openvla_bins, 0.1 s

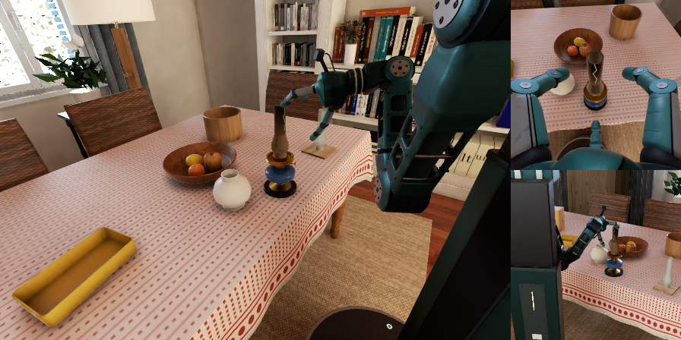R 126 -176 701, -58 20 79, 81 8 58, 116, tips 0 -54 152, 47 27 153, -80 46 150. Base. Camera 1296, -6 -85 -52

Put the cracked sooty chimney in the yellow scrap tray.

122 132 137 128 128 128 201 128 128 128 128 128 128 128 128 128 128 128 128
